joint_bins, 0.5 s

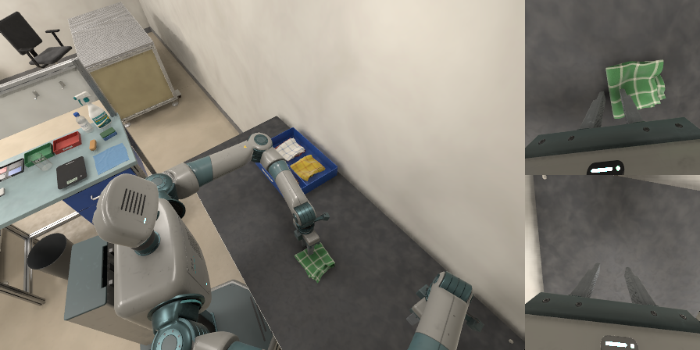R joints 99 39 -116 72 103 -73 -71, 725 -358 139, 0 0 -100, -98 -18 0, 59. L joints 78 23 -101 107 74 -74 92, 524 31 24, 1 -7 -100, 9 -99 7, 36. Torso joints 756. Base. Camera 308 -421 1150, 12 63 -77, 93 -35 -13

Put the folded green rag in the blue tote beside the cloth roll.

128 128 128 128 128 128 128 118 125 127 127 125 125 130 127 66 128 128 128 128
